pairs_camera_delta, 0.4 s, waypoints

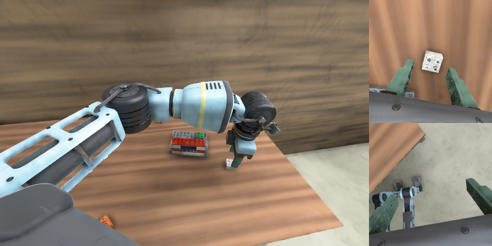R 405 193 165, 1 74 67, 93 24 -27, 110. L 176 120 465, -1 75 67, -18 65 -74, 53. Base. Head 21 42. Camera 454, 0 -74 -67

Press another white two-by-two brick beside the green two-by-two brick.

R: position x=+0 y=+0 z=+0 | L: position x=-1 y=+9 z=+8 rotation rx=+0.0 ry=+0.2 rz=+0.2 grip=-6 | base forward=+0 left=+0 turn_left=+0.0
